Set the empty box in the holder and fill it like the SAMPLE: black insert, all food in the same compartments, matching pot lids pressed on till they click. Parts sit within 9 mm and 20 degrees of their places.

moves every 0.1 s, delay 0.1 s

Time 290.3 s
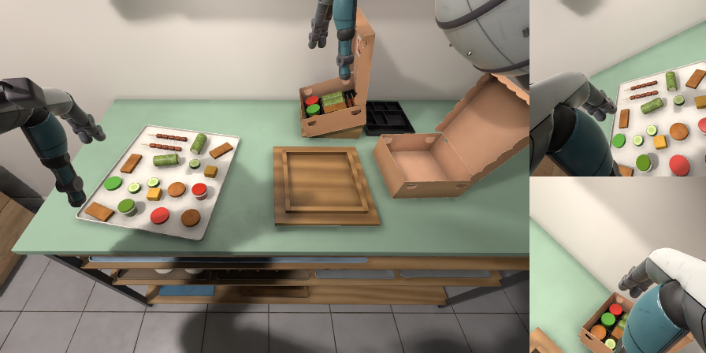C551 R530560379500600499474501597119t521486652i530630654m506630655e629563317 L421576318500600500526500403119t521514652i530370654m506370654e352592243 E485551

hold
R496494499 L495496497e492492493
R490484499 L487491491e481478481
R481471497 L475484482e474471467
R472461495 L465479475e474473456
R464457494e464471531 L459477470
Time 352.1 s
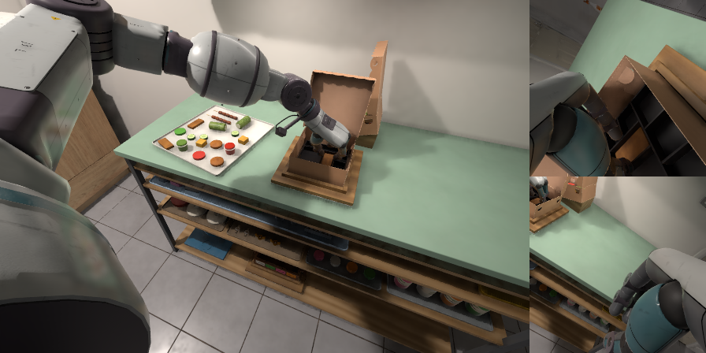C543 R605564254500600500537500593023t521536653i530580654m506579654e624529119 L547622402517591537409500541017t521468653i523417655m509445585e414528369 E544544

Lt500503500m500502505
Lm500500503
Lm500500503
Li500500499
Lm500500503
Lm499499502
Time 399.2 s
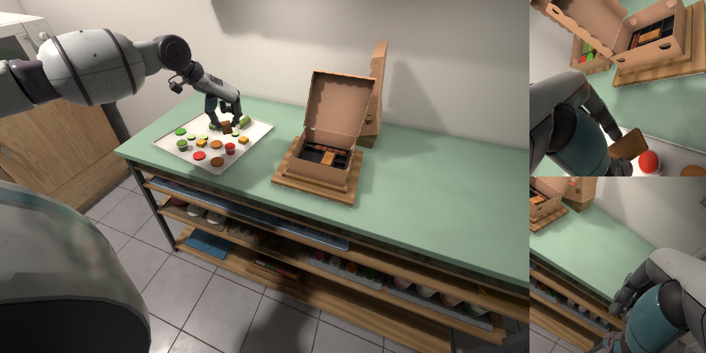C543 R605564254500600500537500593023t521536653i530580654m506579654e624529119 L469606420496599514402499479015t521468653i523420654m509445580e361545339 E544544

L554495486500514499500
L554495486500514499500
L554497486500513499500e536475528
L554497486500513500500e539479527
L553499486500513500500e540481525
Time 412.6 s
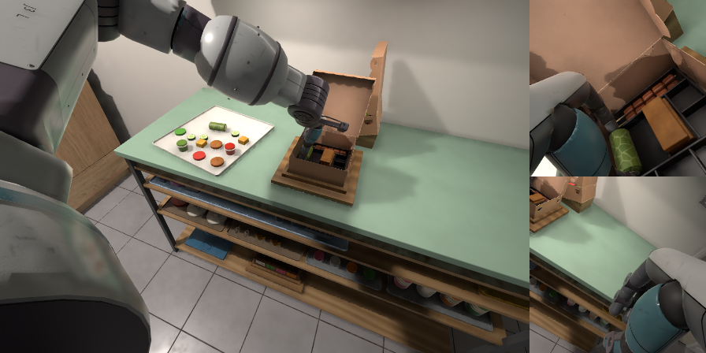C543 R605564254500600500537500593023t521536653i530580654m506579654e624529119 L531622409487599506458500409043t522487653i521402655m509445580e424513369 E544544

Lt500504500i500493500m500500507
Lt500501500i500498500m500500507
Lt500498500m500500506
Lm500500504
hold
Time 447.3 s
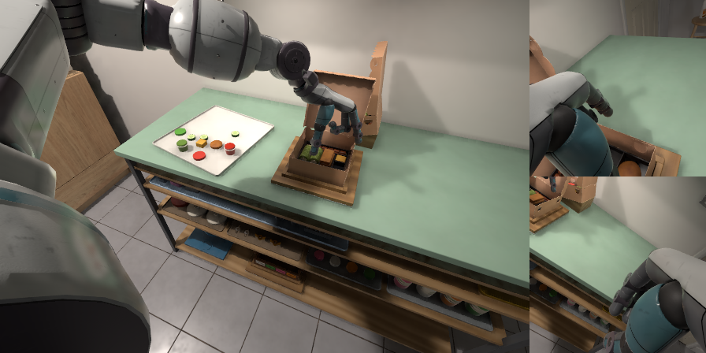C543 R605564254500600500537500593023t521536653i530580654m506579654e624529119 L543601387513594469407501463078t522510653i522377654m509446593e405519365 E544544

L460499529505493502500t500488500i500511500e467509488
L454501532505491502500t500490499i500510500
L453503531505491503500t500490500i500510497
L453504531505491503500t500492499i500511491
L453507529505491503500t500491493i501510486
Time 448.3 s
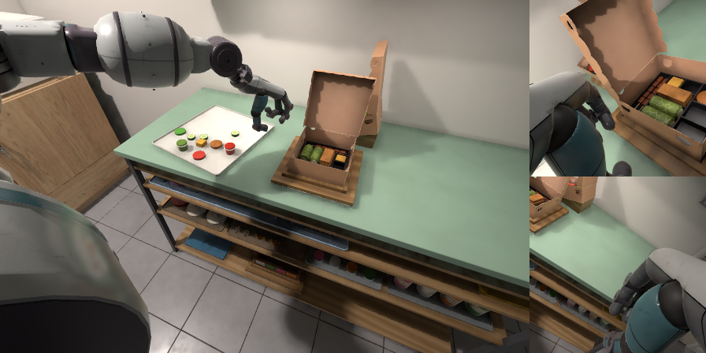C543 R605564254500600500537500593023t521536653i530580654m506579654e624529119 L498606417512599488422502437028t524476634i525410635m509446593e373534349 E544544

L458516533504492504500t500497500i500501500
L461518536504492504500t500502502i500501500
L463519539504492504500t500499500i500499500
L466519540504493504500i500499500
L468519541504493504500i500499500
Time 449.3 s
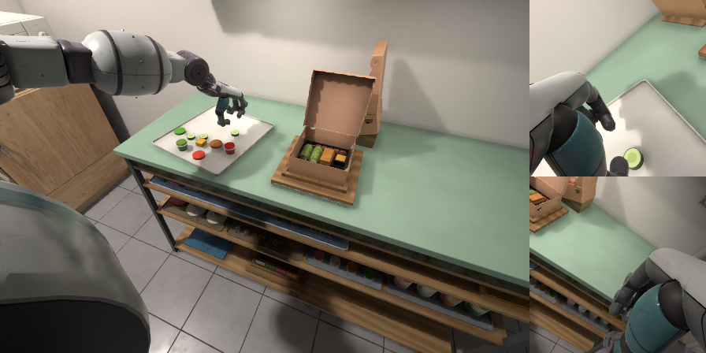C543 R605564254500600500537500593023t521536653i530580654m506579654e624528118 L464623452502600500438501421023t524472633i525412635m509446593e375535351 E544544

hold
L500500500
hold
hold
L503511496
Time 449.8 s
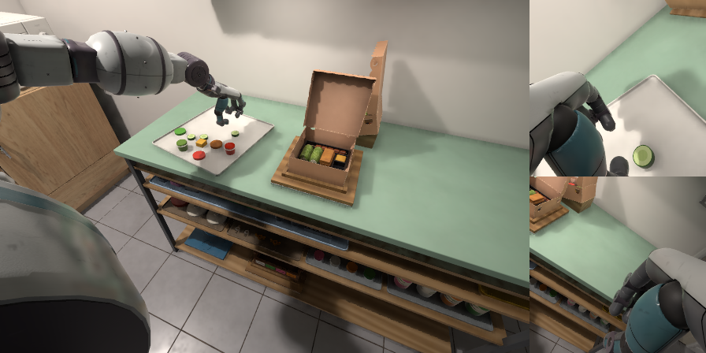C543 R605564254500600500537500593023t521536653i530580654m506579654e624528119 L463624454501600501439501421023t524472633i525412635m509446593e375534351 E544544

L506522491
L506530490501499500500
L505528494
L502523497
L501515499
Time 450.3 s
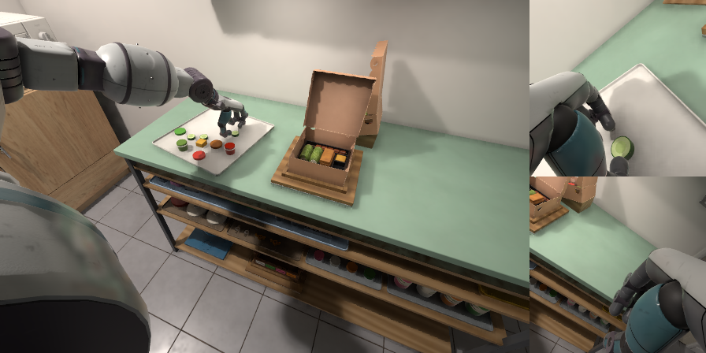C543 R605564254500600500537500593023t521536653i530580654m506579654e624528119 L465636451501600502439502421023t524473633i525412635m509446593e378534353 E544544

L499508500
hold
hold
Lt500499500i500501500
Lt500495500i500504500
hold
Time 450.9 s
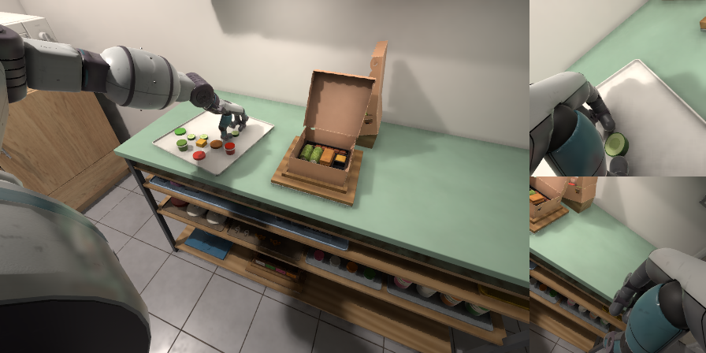C543 R605564254500600500537500593023t521536653i530580654m506579654e624529119 L465637451501600502439502421021t524471633i525413635m509446593e379534354 E544544

Li500504501
Li500504501
Lt500498501i500504501
Lt500498500i500505500
Lt500501500i500501500
Lt500499499i500502499m500500498
Lm500501496
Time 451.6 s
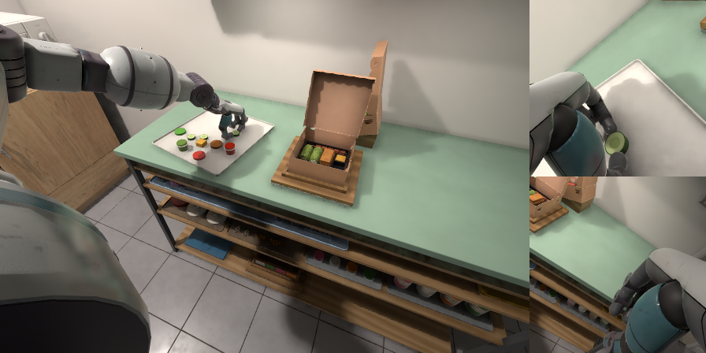C543 R605564254500600500537500593023t521536653i530580654m506579654e624529119 L465637451502600502439502421015t524468633i526419635m509446593e379534354 E544544

Lt500497499i500503499
Lm500500496
Lm500500496
hold
Lm500500496
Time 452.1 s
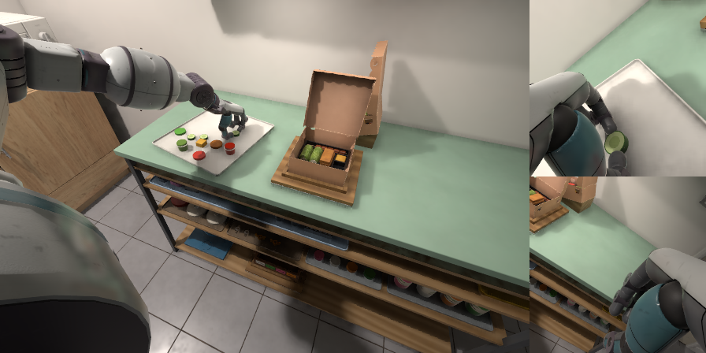C543 R605564254500600500537500593023t521536653i530580654m506579654e624529119 L465637451501600502439502421013t524466632i526419634m509446586e379534354 E544544

hold
L500496500m500500497
L501484499m500499497
L507469495
L517458488
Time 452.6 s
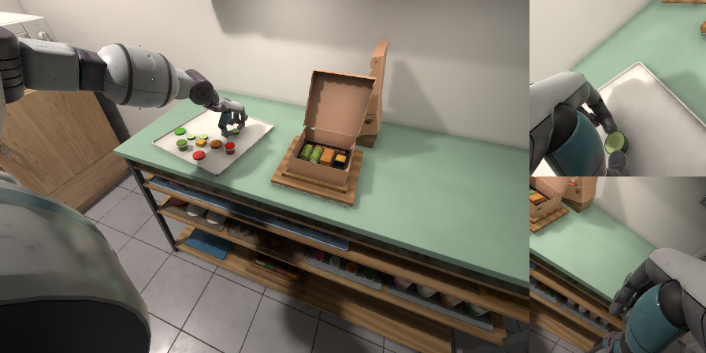C543 R605564254500600500537500593023t521536653i530580654m506579654e624528118 L466631450501600502439502420013t524466633i526419635m509445581e376535352 E544544

L528457480
L538465474
L543475470499499500500e505494504
L545482466
L543486463499499501500
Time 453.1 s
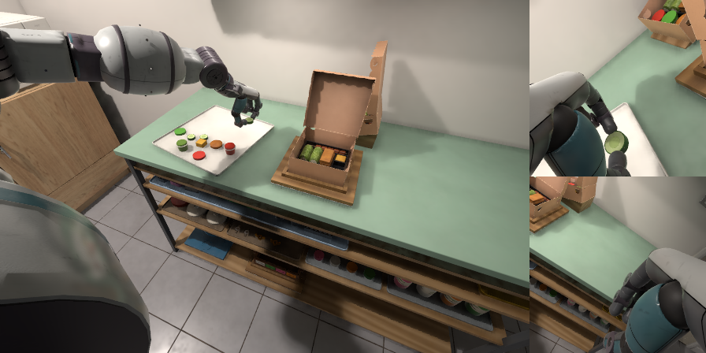C543 R605564254500600500537500593023t521536653i530580654m506579654e624528119 L485615437502600502440502420013t524466633i526419635m509445581e376532352 E544544

L543487461500499500500
L543489459500499500500
L542492458500499500500
L542493459e523487512
L543494460499499500500e526486513
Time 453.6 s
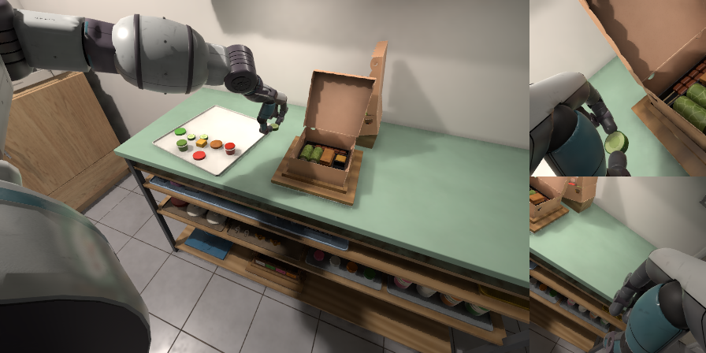C543 R605564254500600500537500593023t521536653i530580654m506579654e624528119 L507610417501600502442503419013t524466633i526419635m509445581e385525357 E544544

L545495462499499500500
L548497466500499500500
L551499470500499500500
L553501474500499500500
L553503480500499500500e557487516
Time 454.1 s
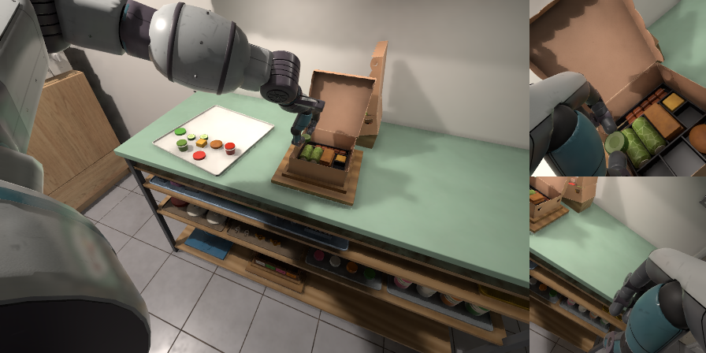C543 R605564254500600500537500593023t521536653i530580654m506579654e624528119 L532609400502600502444503418013t524466633i526419635m509445581e407515365 E544544

L551504485500499500500
L543505490
L532504494
L519502497
L508500499
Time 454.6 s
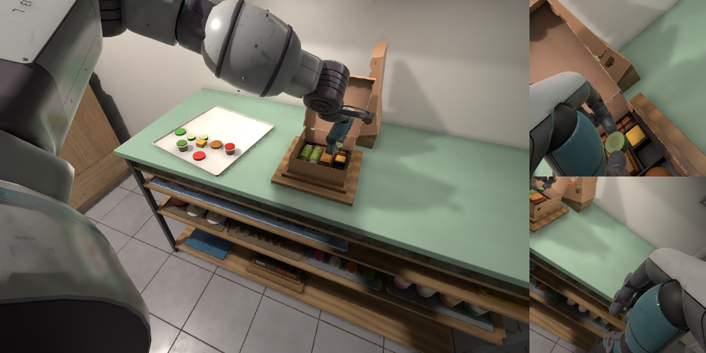C543 R605565254500600500537500593023t521536653i530580654m506579654e624529119 L551611395501600502444502417013t524466633i526419635m509445581e428511370 E544544

L501500500500499499500
hold
hold
L502511499
L503522497501500501500
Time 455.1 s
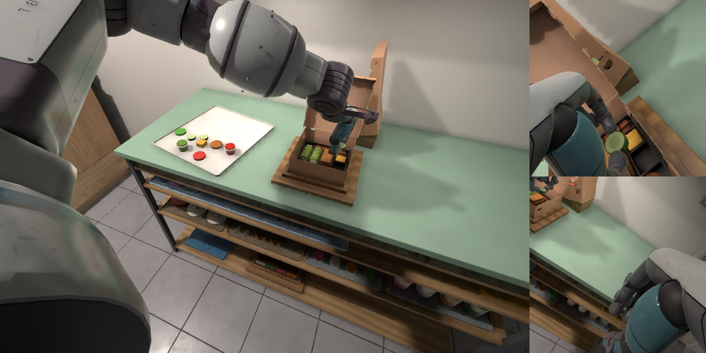C543 R605564254500600500537500593023t521536653i530580654m506579654e624529119 L552612395502600502445503417013t524466633i526419635m509445581e429512370 E544544

L504532497
L505533497
L503529498
L501519500t500499500
L500508500i500501500
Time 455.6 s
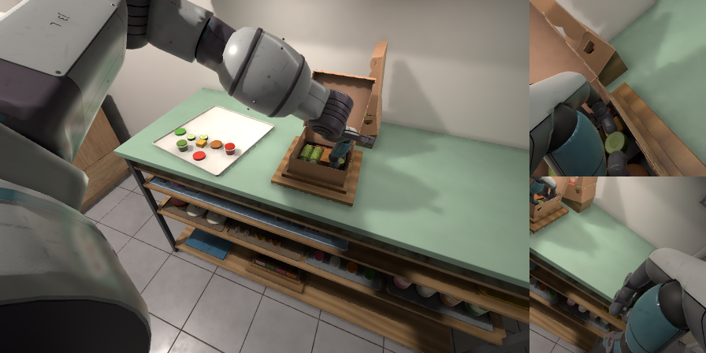C543 R605564254500600500537500593023t521536653i530580654m506579654e624529118 L553626394501600502445502417013t524466633i526419635m509445581e435517372 E544544

L499503500t500501500i500499500
hold
L500500500t500501500i500499500
Lt500501500i500499500
Lt500504500i499497499
Li500497500
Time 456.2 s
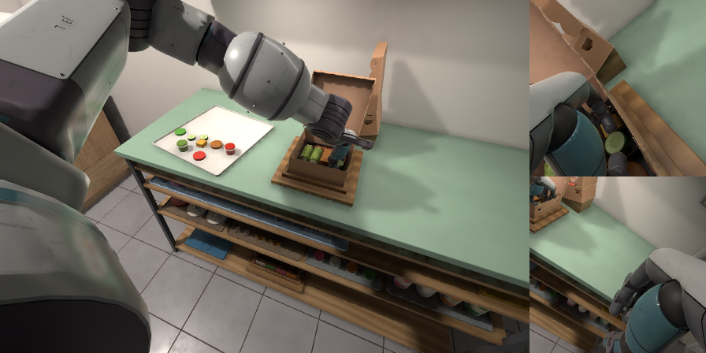C543 R605564254500600500537500593023t521536653i530580654m506579654e624529119 L553627394501600502445503417016t524468633i526417635m509445581e436518372 E544544

Lt500502500m500501504
Lm500500507
Lm500500508
Lm500500507
Lm500500505
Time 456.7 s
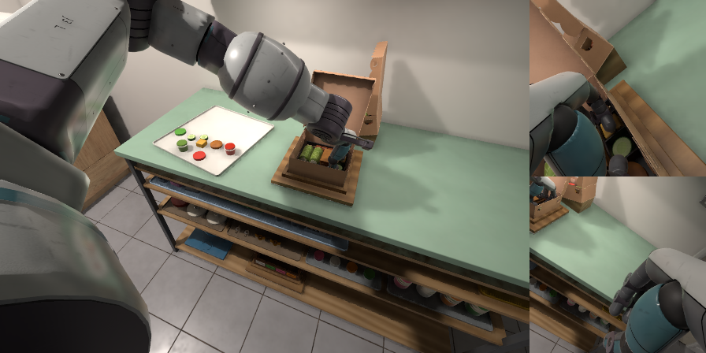C543 R605564254500600500537500593023t521536653i530580654m506579654e624529119 L553627394501600502445503417020t524470633i526414635m509446589e436518372 E544544

hold
hold
L500488500
L499475500e491490497
L496459501e483485495
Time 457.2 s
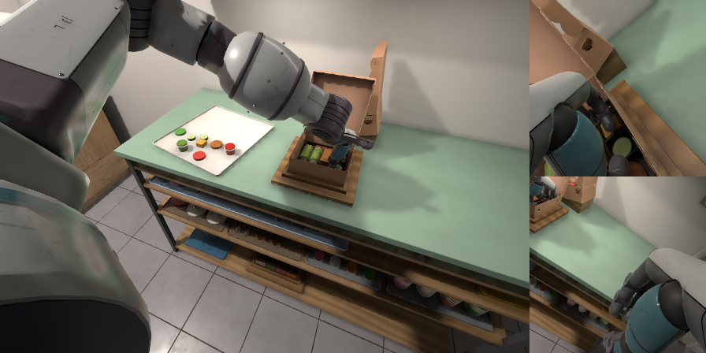C543 R605564254500600500537500593023t521536653i530580654m506579654e624529118 L553624394501600502445503417020t524470633i526414635m509446592e434516371 E544544

L490453503t500502500i499498500
L476456509500501500500i499497500
L460470515500502501500
L450484520499503500500i500499500
L447492522499503500500
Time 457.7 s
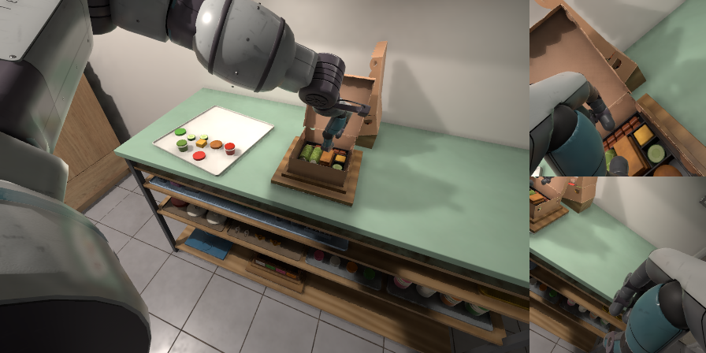C543 R605564254500600500537500593023t521536653i530580654m506579654e624529119 L542605398501600503444503418023t524472633i525411635m509446592e414511367 E544544

L446498522499503500500e441520484
L446500522500503501500e446524483
L447502521500503500500
L447502521500503500500
L446505521499503500500
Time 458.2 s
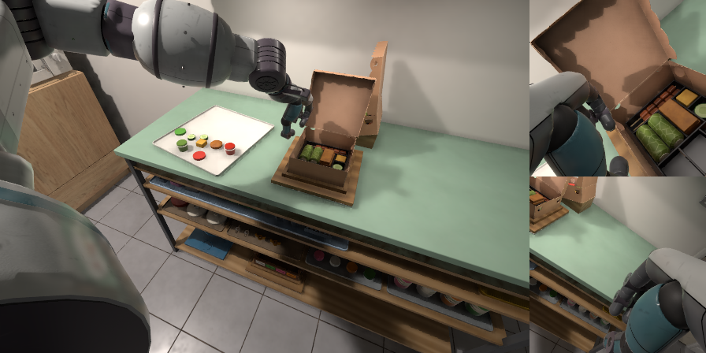C543 R605564254500600500537500593023t521536653i530580654m506579654e624529118 L514604409502600503439503421023t524472633i525411635m509446592e386523357 E544544

L447506522499503500500
L447507522500503500500
L447507521500503500500
L447507521500503500500
L448508522500503500500
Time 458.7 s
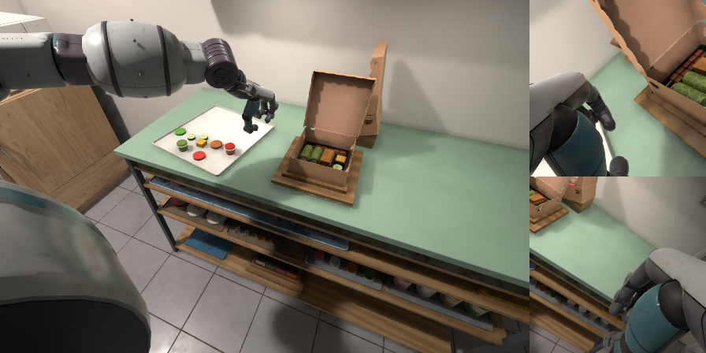C543 R605564254500600500537500593023t521536653i530580654m506579654e624529118 L487607420502600502435503424023t524472633i525411635m509446592e366540344 E544544

L448509522500503501500
L448510522500503501500
L448511521500503500500e483522480
L447512521500503500500e486519482
L447513521500503500500
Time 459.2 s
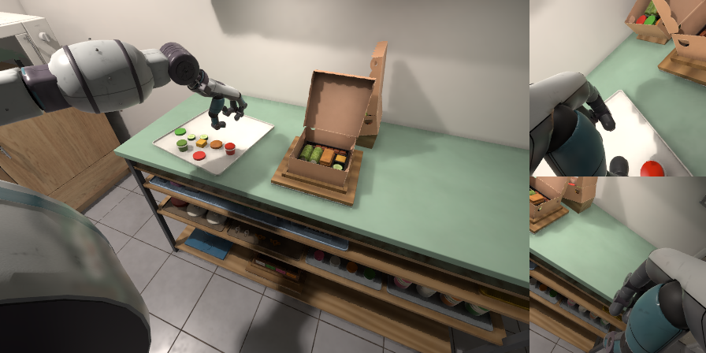C543 R605564254500600500537500593023t521536653i530580654m506579654e624529118 L460612431502600502431503428023t524472633i525411635m509446592e356553333 E544544

L448513522500503500500
L449515521
L449516521500502501500
L452515520500502501500e497505495
L458513518500502500500
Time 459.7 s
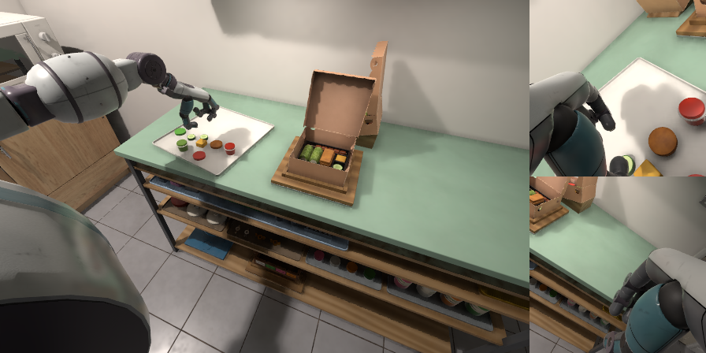C543 R605564254500600500537500593023t521536653i530580654m506579654e624529118 L433619441501600502428502431023t524472633i525411635m509446592e353560328 E544544

L468510514500502500500
L477508509
L488504505
hold
hold
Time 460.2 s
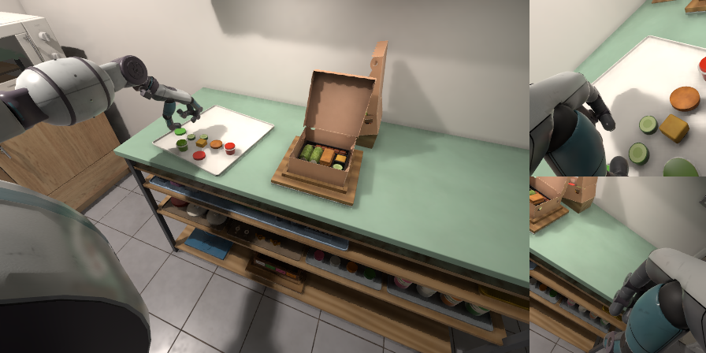C543 R605564254500600500537500593023t521536653i530580654m506579654e624529118 L420623446502600501426502433023t524472633i525411635m509446592e353561328 E544544

hold
hold
L503512498
L507523495
L507530495
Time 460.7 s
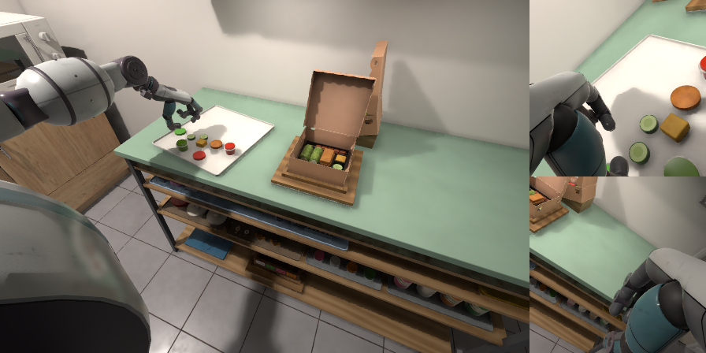C543 R605564254500600500537500593023t521536653i530580654m506579654e624529119 L421626446501600501426502433023t524472633i525411635m509446592e353561328 E544544

L505527497e501497502
L502522499
L500515499
L500508500
hold
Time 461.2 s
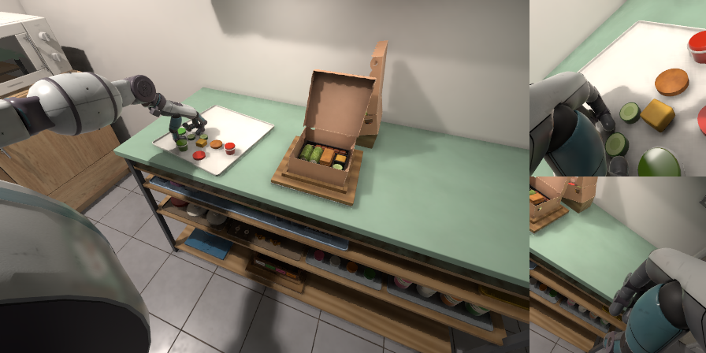C543 R605564254500600500537500593023t521536653i530580654m506579654e624528119 L423637445501600502426502433023t524472633i525411635m509446592e354560329 E544544

L500502500500500501500
Lt500499500i500501500
Lt500495501i500505501
L499502499
Li500505500
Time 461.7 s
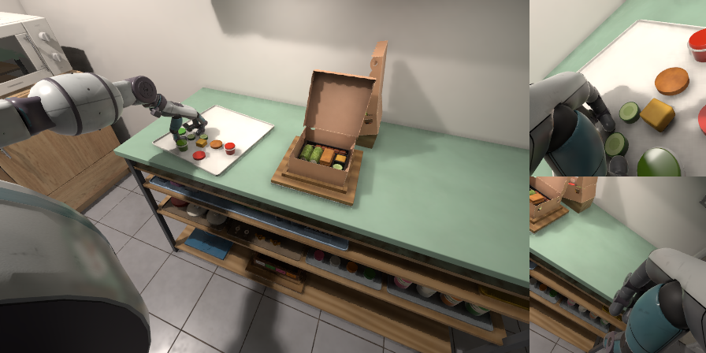C543 R605564254500600500537500593023t521536653i530580654m506579654e624529119 L423637445501600502426502433019t524470633i525414635m509446592e354560329 E544544

Lt500498500i500505500
Li500505500
Lt500503500i500501500
Lt500500499i500501499m500500499
Lt500498499i500502499m500501496
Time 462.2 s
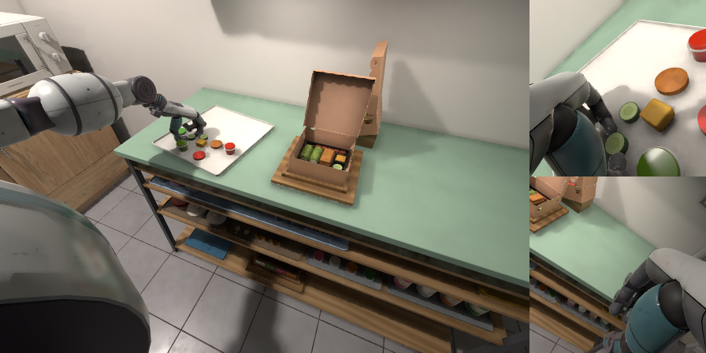C543 R605564254500600500537500593023t521536653i530580654m506579654e624529119 L423637445501600502426502433016t524469633i526419635m509446592e354560329 E544544

hold
Lt500497500i500503500m500500496
Lm500500496
Li501504499m500500496
Lt501498499m500500496
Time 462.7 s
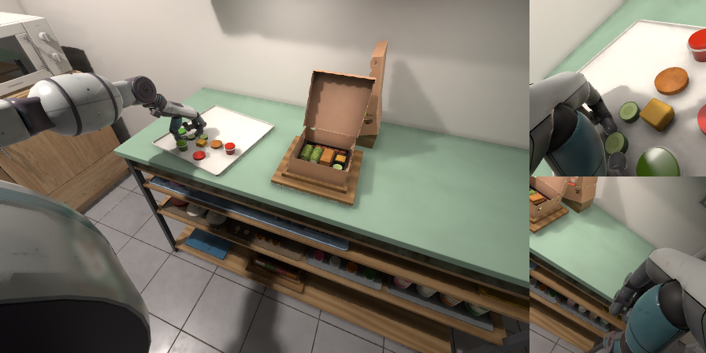C543 R605564254500600500537500593023t521536653i530580654m506579654e624529119 L423637445501600502426502433013t524466633i526419635m509446585e354560329 E544544

L500496500
L501485499m500499497
L508471496500499500500
L520461491500498500500
L534461486500497500500
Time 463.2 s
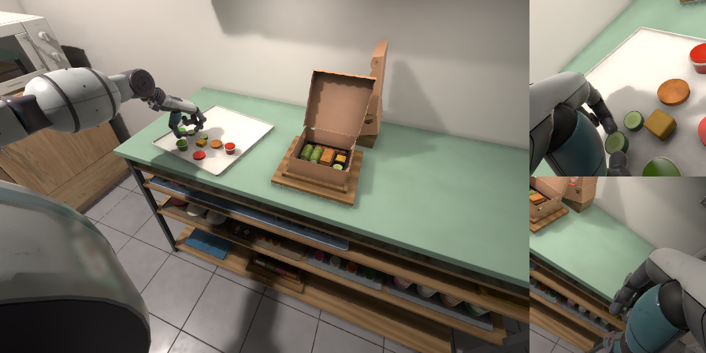C543 R605564254500600500537500593023t521536653i530580654m506579654e624529118 L427627443501600502427502432013t525466633i526419635m509445581e353561327 E544544

L543469483500496500500
L549478481499496500500
L551483480499496500500e506485511
L552486480500495500500e508480514
L552489479500495500500e511482516
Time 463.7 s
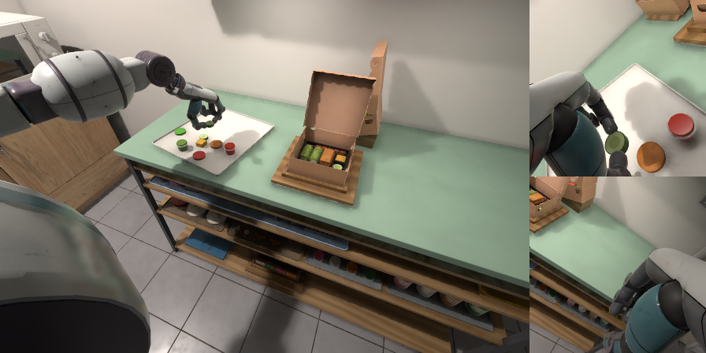C543 R605564254500600500537500593023t521536653i530580654m506579654e624528119 L451615434501600502433502426013t525466633i526419635m509445581e355555331 E544544

L553490478500495500500e514479519
L553490479500495500500e517477521
L553493479500495500500
L553493479500495500500
L554493479500495500500
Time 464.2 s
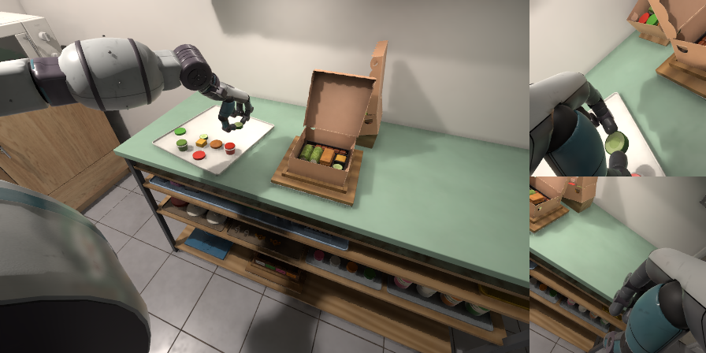C543 R605564254500600500537500593023t521536653i530580654m506579654e624528119 L478611423500600502439502420013t525466633i526419635m509445581e364543342 E544544

L554494479500495500500
L554495479500495500500
L553496479500495500500
L553497479500495500500
L553498479500494500500
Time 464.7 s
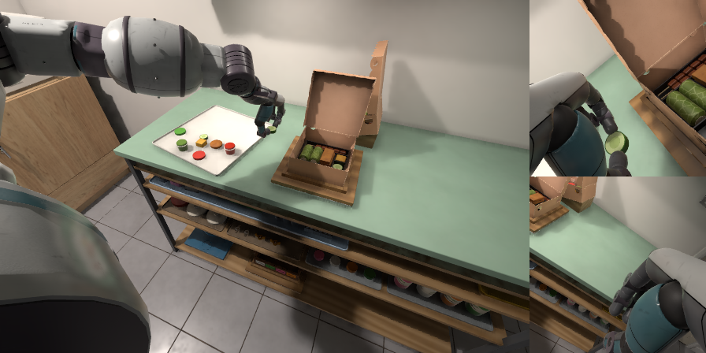C543 R605564254500600500537500593023t521536653i530580654m506579654e624528119 L506609413500600502447502415013t525466633i526419635m509445581e384525356 E544544

L554499479500495500500e553472523
L555500479500495500500e558478522
L554501479500495500500
L554502479501495500500
L551503480501496500500
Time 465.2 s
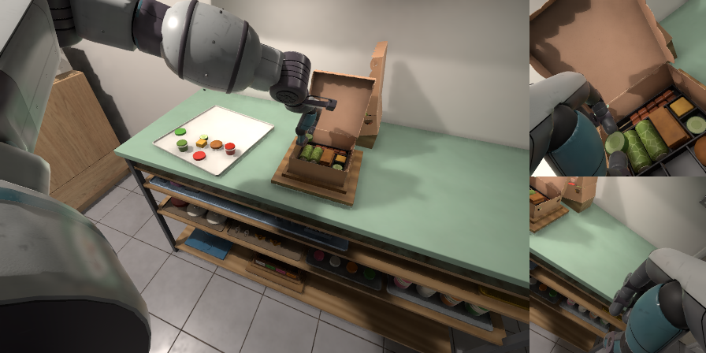C543 R605564254500600500537500593023t521536653i530580654m506579654e624529119 L533609402500600502455502411013t525466633i526419635m509445581e413513367 E544544

L548504482500496500500
L539503485500497500500
L530502488500498500500
L517502493
hold
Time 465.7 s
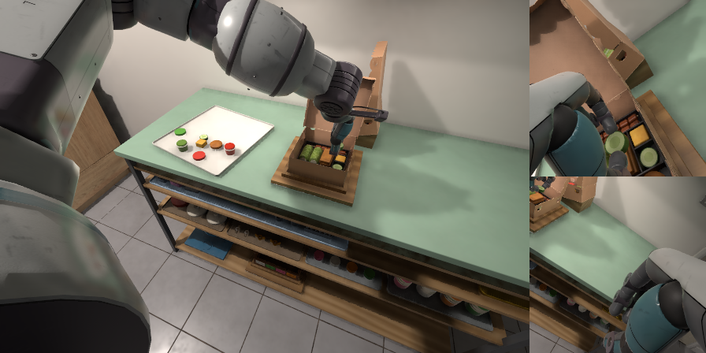C543 R605564254500600500537500593023t521536653i530580654m506579654e624529119 L551611395499600502459501409013t525466633i526419635m509445581e434509370 E544544

L501500500
hold
hold
L502511499500499500500e505507502
L503522498e509514504
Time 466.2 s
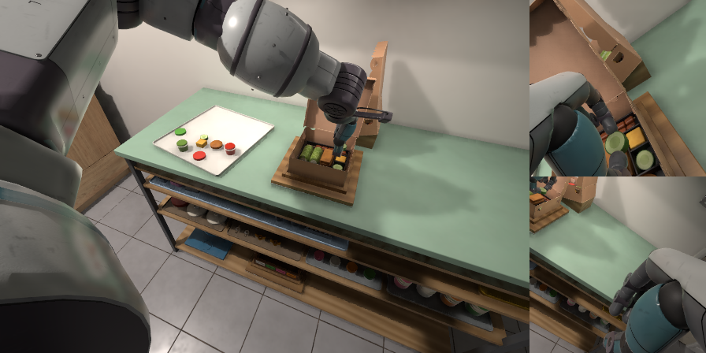C543 R605564254500600500537500593023t521536653i530580654m506579654e624529119 L552612395500600502459502409013t525466633i526419635m509445581e435509370 E544544

L504533498e512517505
L504533499501500499500
L502528499
L501518499t499499499i500503499
L500508500t500499500i500501500
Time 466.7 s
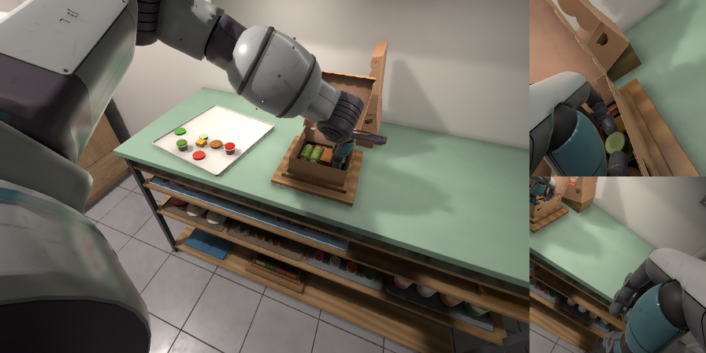C543 R605564254500600500537500593023t521536653i530580654m506579654e624528118 L554626394500600502460502408013t525466633i526419635m509445581e440516372 E544544

Lt500501500i500499500
hold
Lt500501500
Lt500501500i500499500
Lt501504500i500497499
Lt501505500i500496499
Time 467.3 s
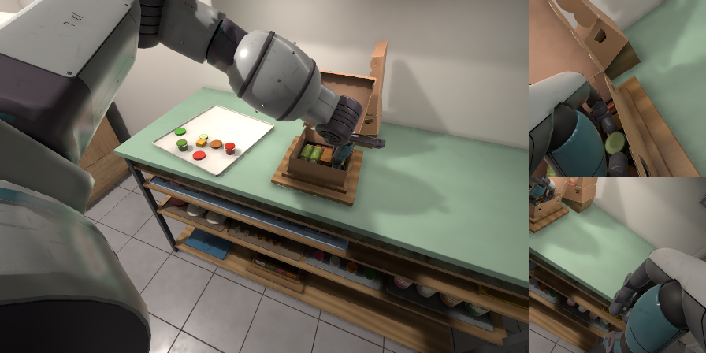C543 R605564254500600500537500593023t521536653i530580654m506579654e624529119 L554627394500600502460502408016t525468633i526417635m509445581e441517372 E544544

Lt500502500i499497500m500500503
Lm500501507
Lm500500508
Lt499499500m500500507
hold
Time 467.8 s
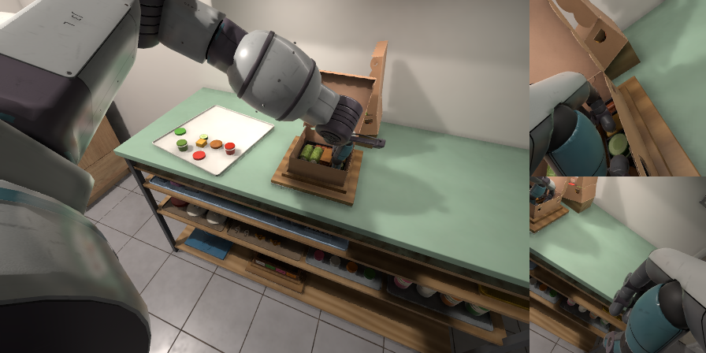C543 R605564254500600500537500593023t521536653i530580654m506579654e624529119 L554627394500600502460502408021t525471633i525414635m509446589e441517372 E544544

Lm500500503
hold
hold
L500489500
L499475500
L496459500
